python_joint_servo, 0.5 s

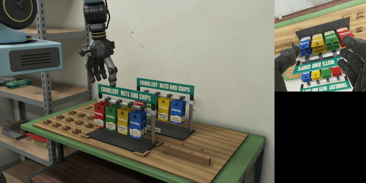R joints -16 26 -1 145 -39 -1 -35, 459 104 338, 15 4 -99, 2 100 4, 89, tips 0 -57 176, 30 55 178, 0 55 178, -30 55 178. Torso joints 873. Camera -186 -925 614, 60 75 -26, 78 -62 0
arm.servo_j([-0.277, 0.459, -0.022, 2.539, -0.682, -0.016, -0.608])
arm.gripper.move(0.089)
arm.move_thumb(0.000, -0.057, 0.176)
arm.move_index(0.030, 0.055, 0.178)
arm.move_middle(0.000, 0.055, 0.178)
arm.move_ring(-0.030, 0.055, 0.178)
torso.move(0.873)

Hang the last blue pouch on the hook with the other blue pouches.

arm.servo_j([-0.253, 0.413, 0.064, 2.543, -0.737, 0.065, -0.673])
arm.gripper.move(0.090)
arm.move_thumb(0.000, -0.058, 0.176)
arm.move_middle(0.000, 0.056, 0.178)
